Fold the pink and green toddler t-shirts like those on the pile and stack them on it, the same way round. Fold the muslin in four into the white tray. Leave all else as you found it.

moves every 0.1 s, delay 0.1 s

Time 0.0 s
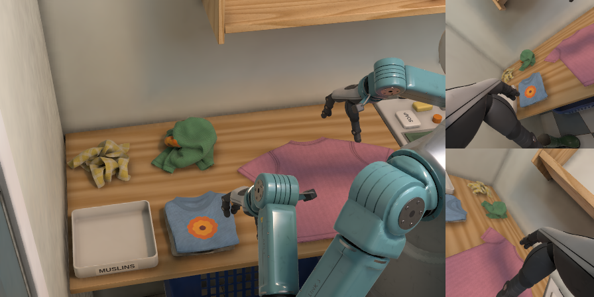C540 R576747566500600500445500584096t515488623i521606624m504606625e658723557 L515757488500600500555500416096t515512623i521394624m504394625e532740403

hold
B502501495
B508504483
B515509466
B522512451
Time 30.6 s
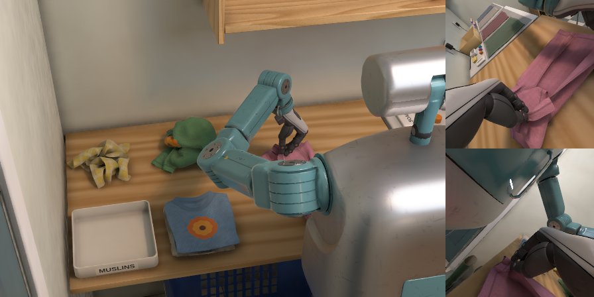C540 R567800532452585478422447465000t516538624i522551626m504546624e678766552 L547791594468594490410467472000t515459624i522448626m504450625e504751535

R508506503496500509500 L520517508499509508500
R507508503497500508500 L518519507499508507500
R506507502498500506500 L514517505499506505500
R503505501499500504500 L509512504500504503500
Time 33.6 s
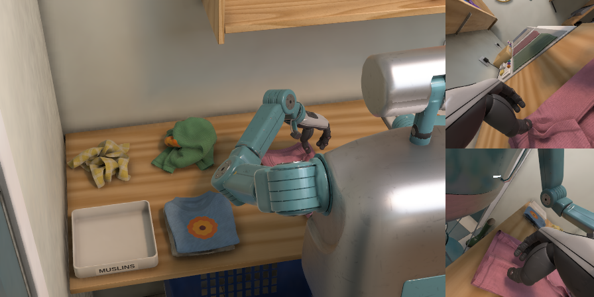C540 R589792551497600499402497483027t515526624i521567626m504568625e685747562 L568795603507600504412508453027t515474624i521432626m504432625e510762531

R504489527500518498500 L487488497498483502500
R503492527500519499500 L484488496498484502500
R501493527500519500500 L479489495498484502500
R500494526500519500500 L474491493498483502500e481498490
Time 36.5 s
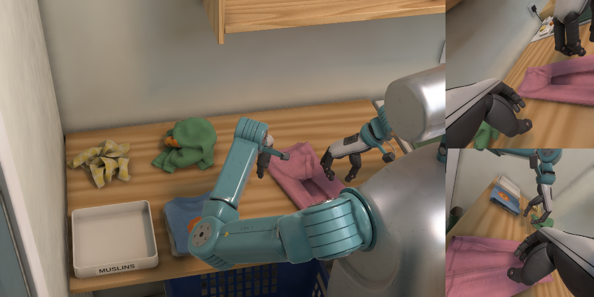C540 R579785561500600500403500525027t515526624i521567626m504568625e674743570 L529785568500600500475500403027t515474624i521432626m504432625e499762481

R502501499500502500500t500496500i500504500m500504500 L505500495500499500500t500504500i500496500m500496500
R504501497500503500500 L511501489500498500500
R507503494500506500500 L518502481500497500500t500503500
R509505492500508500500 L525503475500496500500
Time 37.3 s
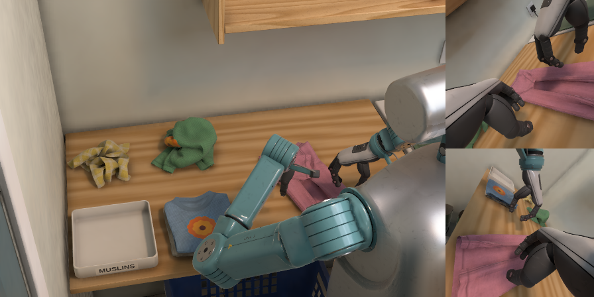C540 R584789557500600500409500541034t515522624i521571626m504572625e677747568 L544788553500600501485501401034t515478624i521428626m504428625e502768475

R511511489500509500500 L529511476500495500500
R511512488500509500500 L529512477500495499500
R510513488500509499500 L529512478499496499500
R510514488500508499500 L528513479499496500500
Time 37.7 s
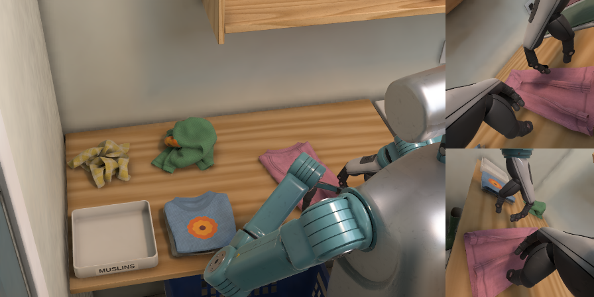C540 R589793552500600500415500553034t515522624i521571626m504572625e679752565 L556793543500600501492501400034t515478624i521428626m504428625e507775471

R510515487500506500500 L528517480
R511516487500505500500 L526519482500499500500
R508514490500504500500 L521516486500499500500
R505510494500503500500 L514511491
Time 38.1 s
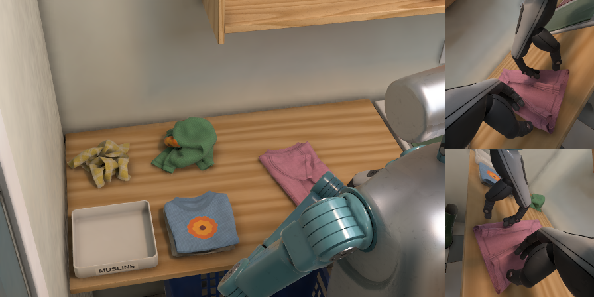C540 R593800546500600500420500560034t515522624i521571626m504572625e681757561 L568800535500600500496500400034t515478624i521428626m504428625e515781468

R502505497 L506506496
R501502499
L500500500
hold
hold
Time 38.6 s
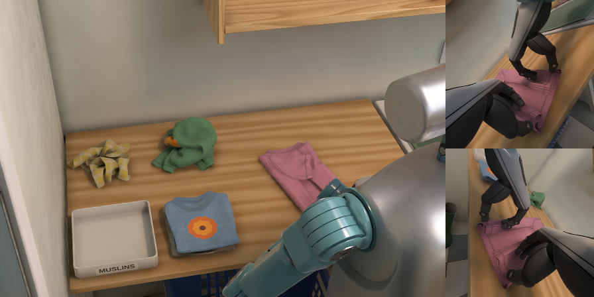C540 R594802545500600500421500562034t515522624i521571626m504572625e682759559 L570802534500600500496500400034t515478624i521428626m504428625e517782466

R500502500 L502502501
R500504500e499498501 L503504502500499500500
R500506500 L504506503
R500507500 L503506503500499500500
R500507500 L502507502
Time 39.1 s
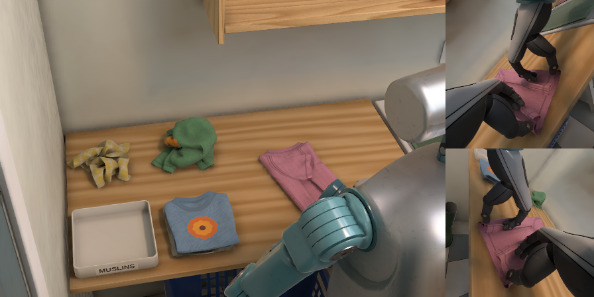C540 R594803545500600500421500562034t515522624i521571626m504572625e682759559 L572803534500600500497500400034t515478624i521428626m504428625e519783467

R500507500 L501507501
R500506499 L501507500
R500505499 L500506500
R500503500 L500504500
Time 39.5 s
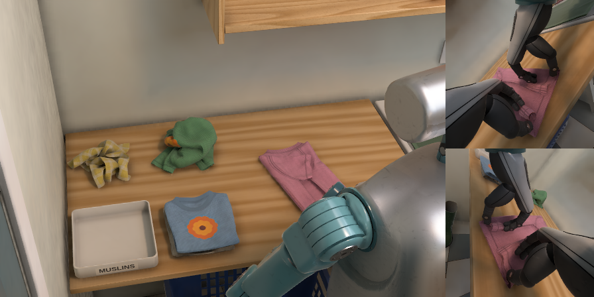C540 R594806545500600500421500562034t515522624i521571626m504572625e682760558 L572806535500600500498500400034t515478624i521428626m504428625e519783466

hold
hold
R500503501t500505500i500494499m500495500 L500503500t500495500i500506499m500504500
R499503501i500494500 L500503501
R498503502500500499500m500495500 L500503502i500505500m500504500
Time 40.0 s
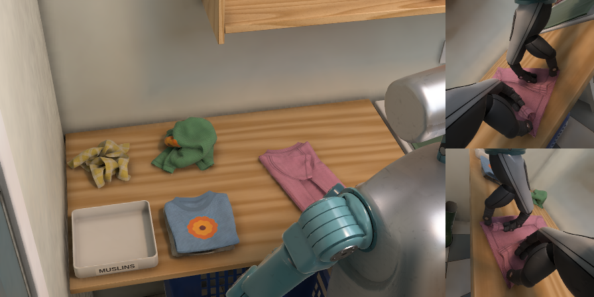C540 R594806545500600500421500562031t515523624i521568625m504569625e682760558 L572807535500600500498500400030t515476624i521431625m504431625e519783465

R498503503t500504500i500495500m500495500 L500503503t500496500i500504500m500504500
R498503502t500504500i500494500m500495500 L500503503t500496500i500504500
R498503502t500504500i500495500m500495500 L500503503t500496500i500504500m500504501
R499503502t500505500i500494500m500495500 L499503503t500495500i500504500m500504501
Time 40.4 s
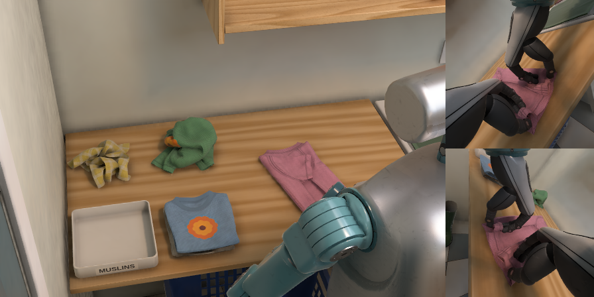C540 R593806546500600500421500562021t515527624i521562626m504563625e681760558 L572807536500600500498500400022t515472624i521437625m504435625e520783466

R499503502t500505500i500494500m500495500 L499503503i500504500m500504500
R498503502t500505500i500494500m500495500 L500503503t500495500i500504500m500505500
R498503502t500505500i500493499m500495500 Lt500495500i500505500
R499504502t501506500i500493499m500495500 L499503502t501494500i500505500m500504500
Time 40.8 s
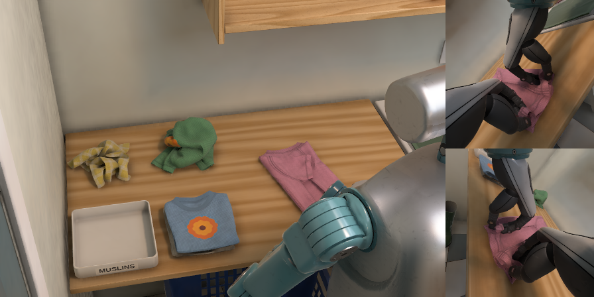C540 R592806547500600500421500562011t514531625i521556626m504557625e680760559 L573806537500600500498500400014t514469625i521441625m504441625e520783467

R499504502t501506500i500494499m500495500 L499503503t501493499i500505500m500505500
R499503502t501502500i500494499m500494500 Lt501498499i500506500m500505500
Rm500494500 Li500506499m500505500
R500504501t501506498i500498499m500498499 Li500507499m500505500
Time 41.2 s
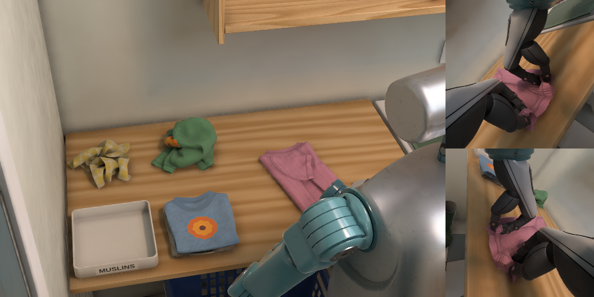C540 R592806547501600500421500561005t515531626i521550626m504551626e680760559 L572806538500600500498500400007t515468625i521447626m504445625e520783468

Rt502520494i499491496m501496497 Lm500506500
Rt503532488i498484492m501492494 Lm500506500
Rt505539482i497479489m501489493 Lt501490498i499505498m501503498
Rm501489494 Lt502477493i498513495m501506496
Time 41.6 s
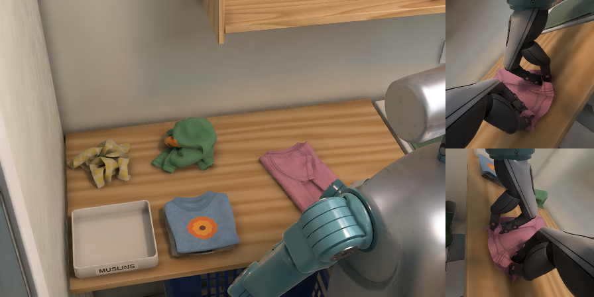C540 R592806547501600500421500561002t515533625i521549625m504550625e680760559 L572806538500600501498501400004t515469625i521450625m504450626e520783468

Lt504466486i497520490m501509494
Lt504465484i498523488m501511494
R500500502 L499500500t505465484i498523488
R500495502501500501500t505538483 L498495500501500500500t504465484
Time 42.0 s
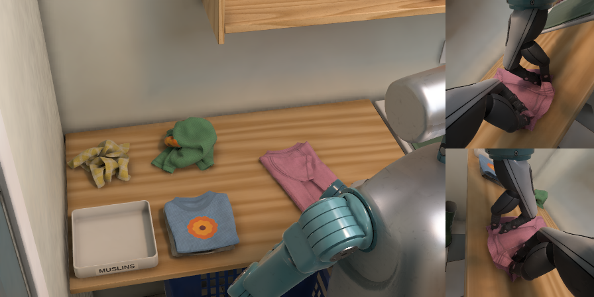C540 R592806547501600500421500561001t515534625i521549625m502550625e680760559 L572806538500600500498500400001t515466625i521451625m506450625e520783468

R500489503501499502500 L498489501502501500500e495497504
R500483504502499502500 L497484502503501500500e494495507
R499481505502498502500i497477488m503488494 L497481504503501500500
R499481505502498502500t505538482 L497481505503502500500
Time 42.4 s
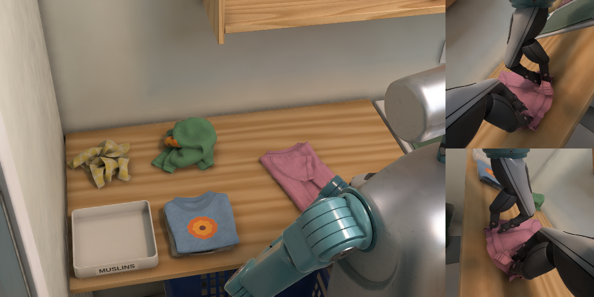C540 R592801548498600502420497560001t515534625i521550625m502550625e680759560 L571801539500600503497503400001t516466625i521451625m507450625e519782469

R498481506502497503500 L497481505502502500500
R498482507502497503500m500487493 L496481506502502500500
R497484507501498502500 L496484507502502500500
R497487507501498501500e500489506 L496487506502501500500
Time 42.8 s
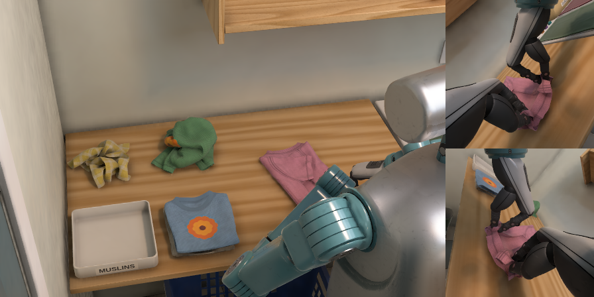C540 R591793551494600504418493557001t516534625i521550625m506551626e682755562 L570793542500600507494507400001t516466625i521451625m507450625e517780473

R498492504 L497492504
L499496502501500500500
hold
hold
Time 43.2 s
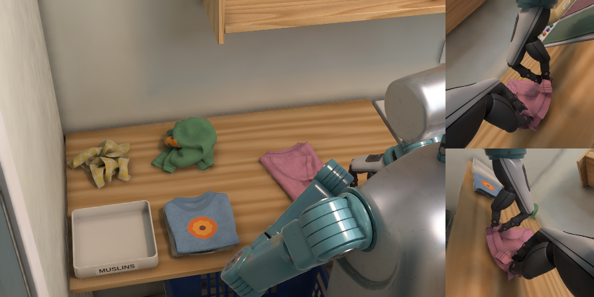C540 R590790553494600505417492556001t516534625i521550625m507551626e682752563 L569790543500600509493509401001t516466625i521451625m508450625e517779475

R500500500
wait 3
R499498502500500501500 L499498501
R498494505 L498495504
R497489509501500501500 L496489508501501500500
R495484512 L494484512502500500500
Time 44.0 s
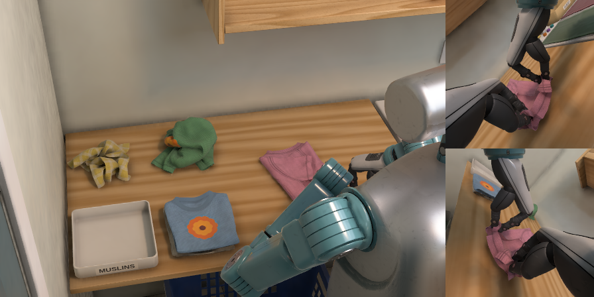C540 R589789553493600505418491556001t516534625i521550625m507551626e682751564 L569789544500600509493509401001t516466625i521451625m508450625e516779476

R493482516501500502500 L491481516503500500500
R491481521502500502500 L489481520
R490484524501500502500 L488484522502500500500
R489487525 L487488524
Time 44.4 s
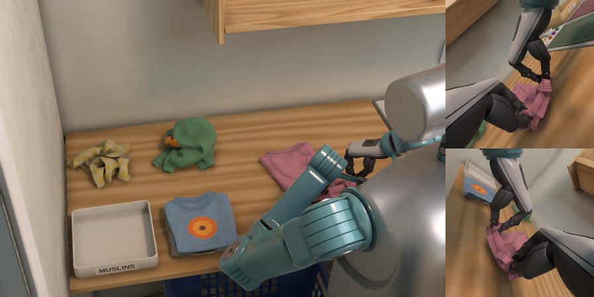C540 R586782560491599507418488556001t516534625i521550625m507551626e681747566 L565782550500599512493512401001t516466625i521451625m508450625e515775481

R488491526499501499500 L487491526499499500500
R487494528499502498500 L486493528497498500500
R486496529499502497500e486489508 L486495529497498500500
R486497529498501497500 L486497529497498500500
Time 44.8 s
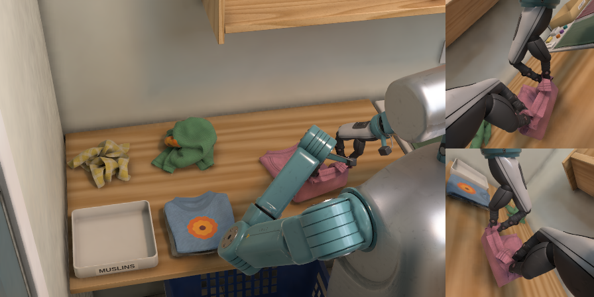C540 R581778572491599506419489557001t516534625i521550625m507551626e677744569 L559777561500599510494510401001t516466625i521451625m508450625e515771488

R486499529498501496500 L485499529496498500500
R487502529497502496500 L485502529495499500500
R486505529497502496500 L486506528495499500500
R486509528497502496500 L486509528495499501500
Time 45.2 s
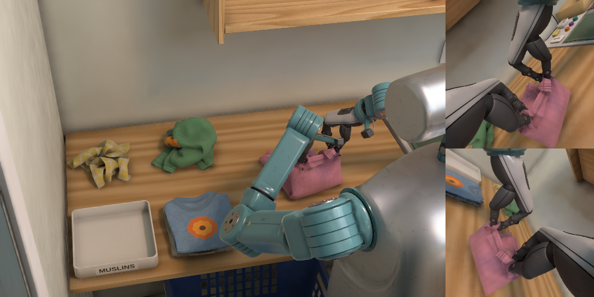C540 R575777584497600502419496559001t516534625i521550625m507551626e669740572 L553777574500600504497504400001t516466625i521451625m507450625e516765495

R487513528497501496500 L487512528495499501500
R487515527497501495500 L487515527495499500500
R488516526497501495500 L487516525495500500500
R488517524497501496500 L487516524495500501500
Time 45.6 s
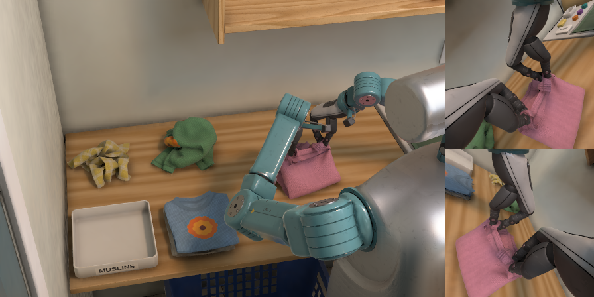C540 R569782595504600497421505561001t516534625i521549625m507551626e659740572 L548782585500600496498496400001t516466625i521451625m507450625e519760502

R489518523497501496500 L489518523495500501500
R490520522497500495500 L490521522495500501500
R490523521498500496500 L489523521495500500500
R490524520498500496500 L490523520495500500500
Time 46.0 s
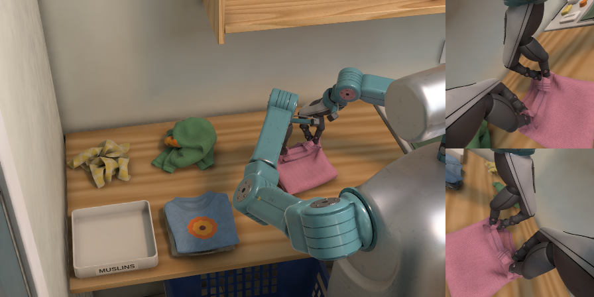C540 R565789605510599491422514561001t516534625i521549625m507551626e647740571 L543789595500599487498487401001t516466625i521451625m507450625e523754509

R492523517498500496500 L492522518496500501500e515479517
R494519514498500497500 L493519514497500501500e513478516
R497514509499500498500 L494514509498500501500e511483511
R498509505 L496509505e508490507
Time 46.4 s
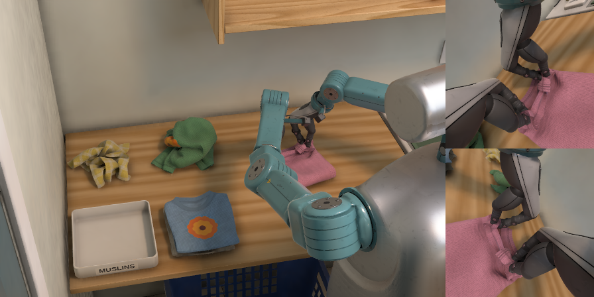C540 R561799612515598487423520560001t516534625i521549625m507551626e635740568 L539798602500598480498480402001t516466625i521451625m507450625e530746516

R500505503500500499500 Le505495504
R500502501
L499501500500500500500
L499501500
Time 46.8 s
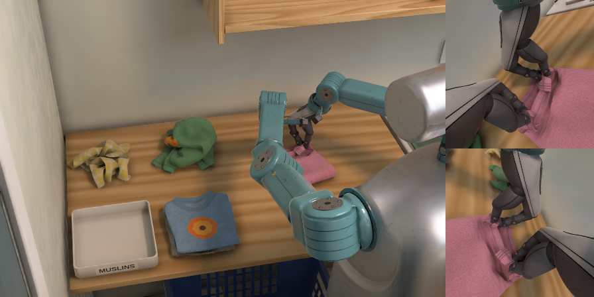C540 R560801613517598487423521560001t516534625i521549625m507551626e631740566 L538800603499598480498480402001t516466625i521451625m507450625e532743518

hold
hold
L500500500
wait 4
R500500502502500502500t504536484i497478489m498488493 L498500501502500500500t503467485i497521489
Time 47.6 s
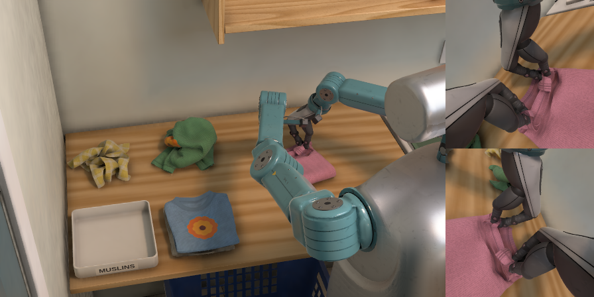C540 R560801614517598487423521560001t516534625i521549625m507551626e631740566 L538801603500598480498480402001t516466625i521451625m507450625e532743518

R499500504504500504500t502522491i499491495m498496496 L498501503505500500500t502479492i499509495m497503497
R499501504504500505500t500503498i500508500m498509499 L497501504507499500500t500497498i500492500m497491500e487508493
R499502504504501505500t499493499i500516500m498513499 L497501503507499500500t499506500i499484501m498485501e486507493
R498501505504501505500t499490500i499518500m498514500 L497501503506499500500t499510500i499483500m499485500
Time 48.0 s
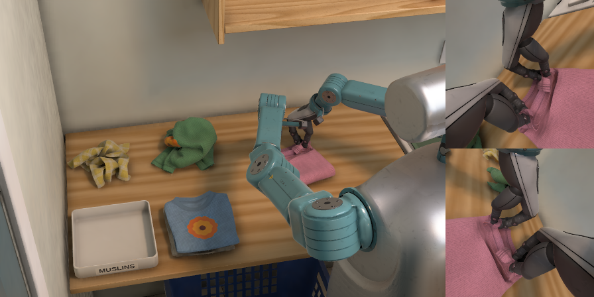C540 R560801615512599491422515561003t516536624i522553626m505554625e634741567 L538801605499599486499486401002t516464624i522447626m505447625e529745516

R497500505504501506500t499490500i499512499 L498501504506499500500i499489499
R498500505504501506500t500496500i500503499m500503500 L498501505507499500500t500504500i500497499m500497500
R498501504504501505500t500499500i500498500 L498501505507499499500t500500501i500501500
R498501505504501505500t500501500 L496500505507499499500
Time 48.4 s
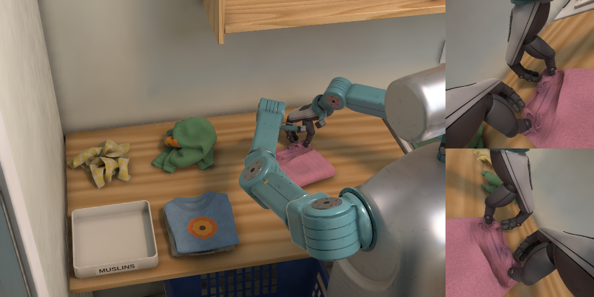C540 R559801617504600497423505563027t515526624i521568625m504567625e638743567 L537801607499600495500495400026t515473624i521432625m504433625e526748514

R497501506504501505500 L496500505506499500500t500499500
R496500508504501505500 L496501507505499500500
R495500510505501505500 L495500509506499500500
R494500514506502507500 L494500512508498500500
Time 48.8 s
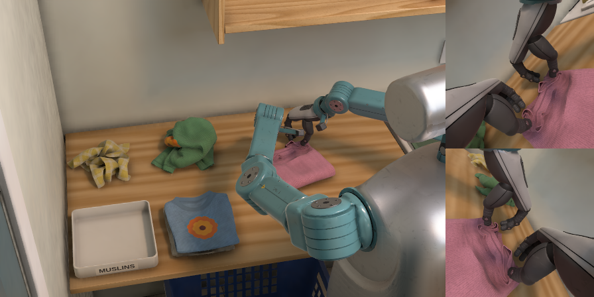C540 R557802620497600503423496564025t515527624i521566625m504567625e640745567 L535801610500600504502504400024t515472624i521433625m504433625e524750512

R495498515507502508500 L492500513509498501500
R500490510507502507500e512500504 L493497509509498501500
R507481504504501504500 L495493504508498500500
R514476500501499501500 L496483498505499500500
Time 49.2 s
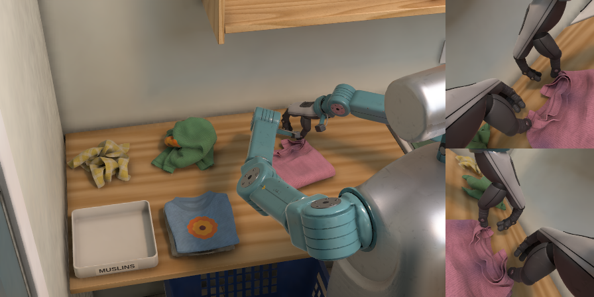C540 R555800626487598512426482565024t515527624i521566625m504567625e641746567 L532801615499599516504516401024t515472624i521434625m504433625e524751511

R519476498498497498500 L498474494501499500500
R524479496496496496500 L500474490498499500500
R527481494496495495500 L503479487496498500500
R530483490496495494500 L505483481495497499500e486498493
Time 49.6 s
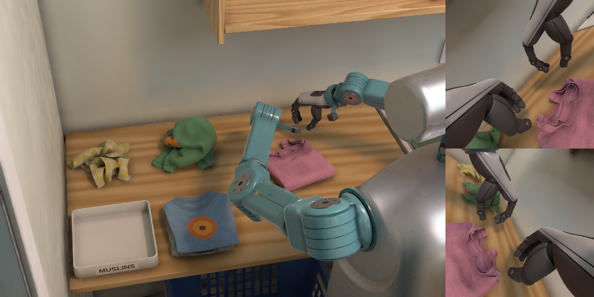C540 R563790625488599510424484563024t515527624i521566625m504566625e651742571 L531792613499598519506519402024t515473624i521434625m504433625e519752508

R532486487495495494500 L507484475495497499500
R535489485495495494500 L508488470495498500500
R536492484495495495500 L510492468495498500500e491512486
R530496487496496496500 L509495473496498500500
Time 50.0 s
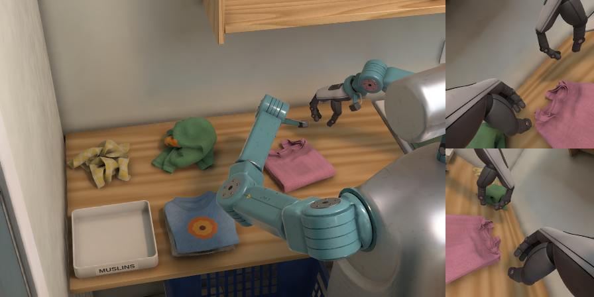C540 R577784620496600504419494558024t515527624i521566625m504566625e664739573 L534785602499599513510513401024t515473624i521434625m504433625e513753504

R521499491497497497500 L506499481
R511500495 L503500490
L501501496499500499500
hold
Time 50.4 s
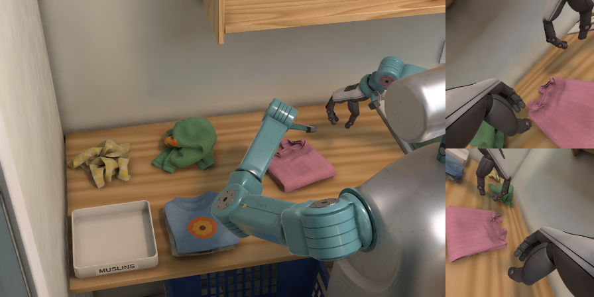C540 R587783615500600500416500554024t515527624i521566625m504566625e673737572 L537784594498600510512510401024t515473624i521434625m504433625e511757500

L500501501499500500500
L500500501
hold
L502501500500499500500
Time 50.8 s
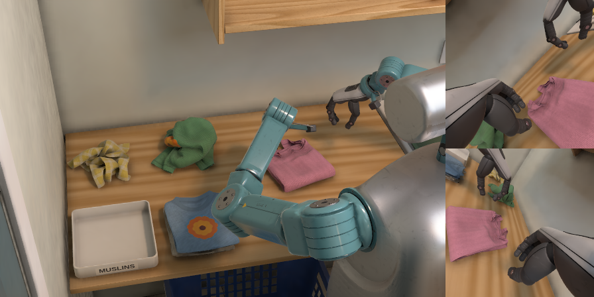C540 R587783615500600500416500554024t515527624i521566625m504566625e673737572 L537784593499600508512509401024t515473624i521434625m504433625e511756501

L511506498500496500500
L521513497500493500500
L528519499500489500500
L531523503500487500500
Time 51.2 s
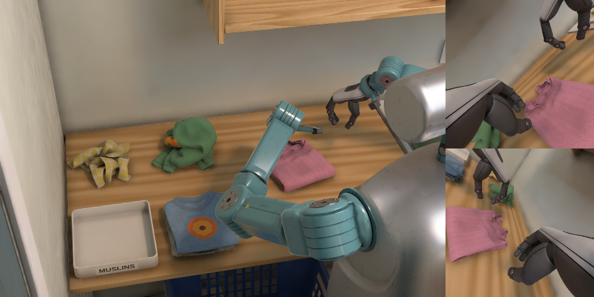C540 R587783615500600500416500554024t515527624i521566625m504566625e673737572 L541787593498600508517508402024t515473624i521434625m504433625e514758501

L530528509500486500500
L526529515501487500500
L514524518501491501500
L502516519502495501500e514491511
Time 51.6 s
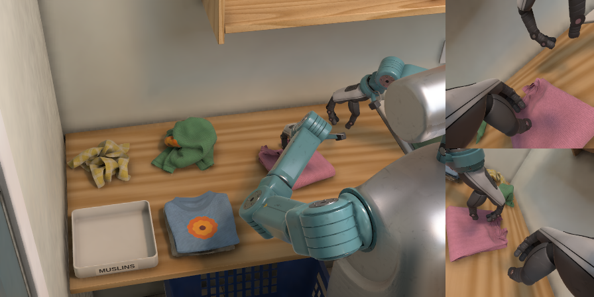C540 R587783616500600500416500554024t515527624i521566625m504566625e673737572 L553798597497600508536509407024t515473624i521434625m504433625e529762506

L494508519504499502500e502487510
L491502518505501502500e499489507
L491500518505501502500e499490507
L492499518506501502500e499488507
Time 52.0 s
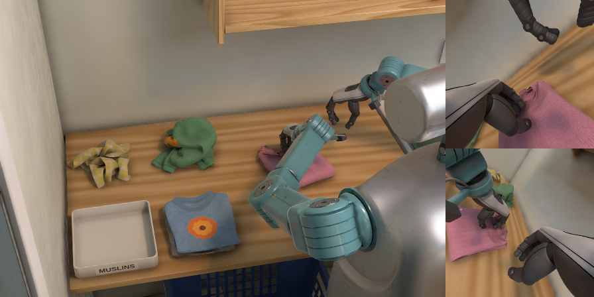C540 R587783616500600500416500554024t515527624i521566625m504566625e673737572 L552802605494599512539513409024t515473624i521434625m504433625e532758510

L492499518506501502500e499487507
L491499517506501502500e501487508
L491500517505501502500e503488508
L491499518505501502500e506488508
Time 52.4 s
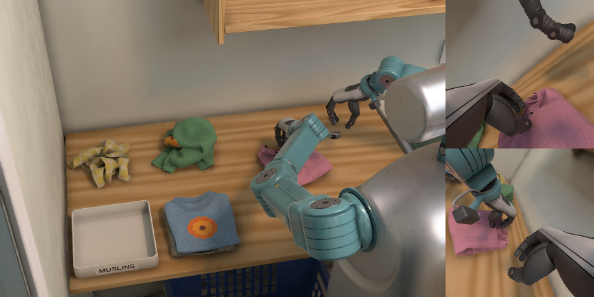C540 R587783615500600500416500554024t515527624i521566625m504566625e673737572 L548802613491598520538522410024t515473624i521434625m504433625e532753513

L492499518505501502500e508488508
L492498516505501502500e509488508
L494494511e505489505
L498488505502500500500e498490503
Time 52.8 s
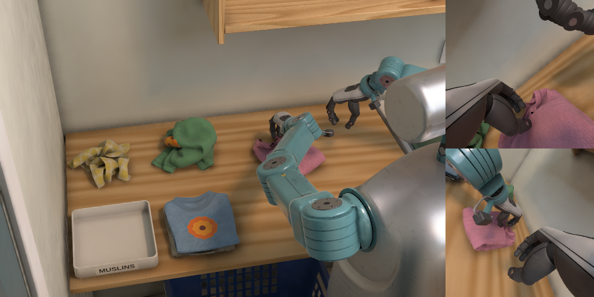C540 R587783615500600500416500554024t515527624i521566625m504566625e673737572 L545802620489596527535530411024t515473624i521434625m504433625e536747517

L500483500500499500500e491490502
L501480496e486489502
L506481488498498499500e481491499
L510484479497497498500e479495496
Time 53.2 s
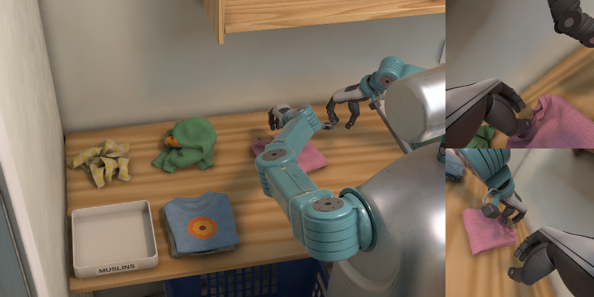C540 R587783615500600500416500554024t515527624i521566625m504566625e673737572 L544795621488595528536530412024t515473624i521434625m504433625e533743518

L514488472496496498500e480499494
L515491469496497499500e483502493
L515496470497498499500e486504493
L514500472498498499500e489505493
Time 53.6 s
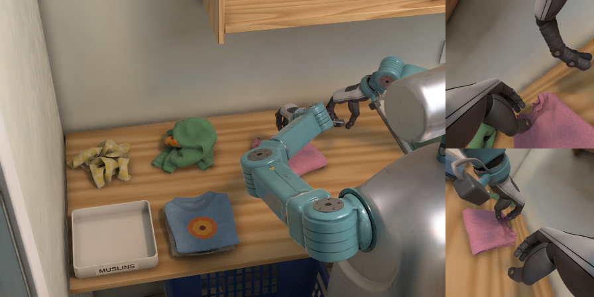C540 R587783615500600500416500554024t515527624i521566625m504566625e673737572 L550789610489597523541526412024t515473624i521434625m504433625e524742516

L513503473498499499500
L512505473498500499500
L512508473498500499500
L512510475498500500500
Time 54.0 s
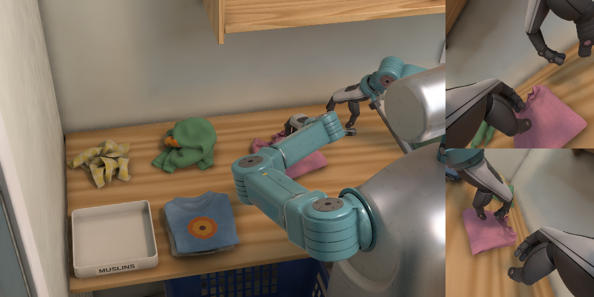C540 R587783616500600500416500554024t515527624i521566625m504566625e673737572 L555790598490597521542523412024t515473624i521434625m504433625e520745513

L510509481498500500500
L507507487
L503504493
hold
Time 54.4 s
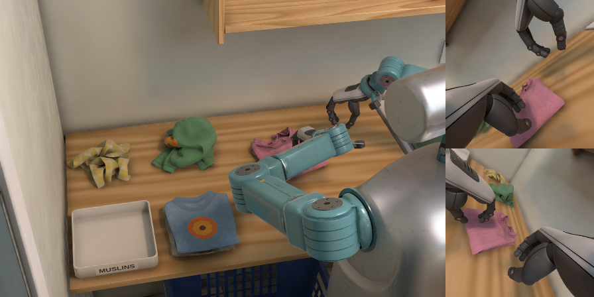C540 R587783616500600500416500554024t515527624i521566625m504566625e673737572 L560794589491598519543521412024t515473624i521434625m504433625e519749510

hold
hold
hold
L498501502t500503500i500497500m500497500
L495504504499500499500t500509500i500491500m500491500e498497500
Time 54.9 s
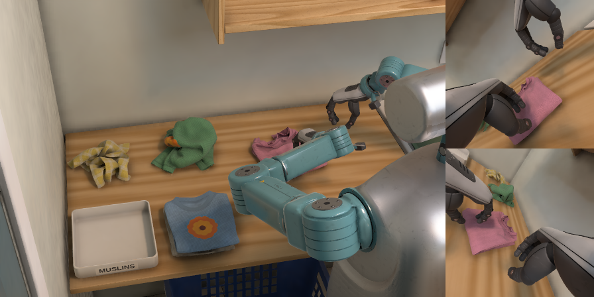C540 R587783616500600500416500554024t515527624i521566625m504566625e673737572 L560794589491598519543521412025t515473624i521433625m504433625e519749510

L493507505t500510500i500490500m500490500
L493509505499501499500
L494510504498501499500
L496511504498500499500
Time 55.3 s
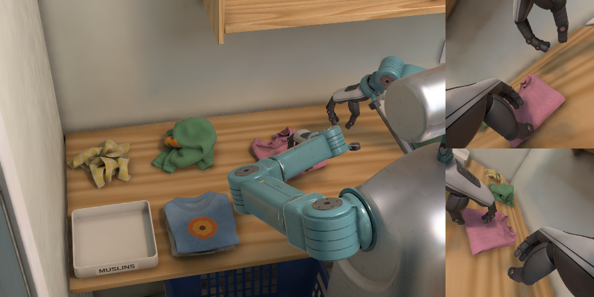C540 R587783616500600500416500554024t515527624i521566625m504566625e673737572 L557797591492598517542519411044t515482624i521423625m504423625e518749510

L498512503498500499500
L499512502
L499512502
L499513501499500500500
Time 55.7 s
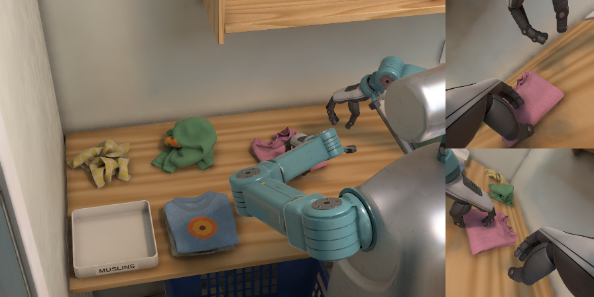C540 R587783616500600500416500554024t515527624i521566625m504566625e673737572 L556802592493599515542516411045t515483624i521423625m504423625e519750510

L500511500
L500507500
L501503500
hold
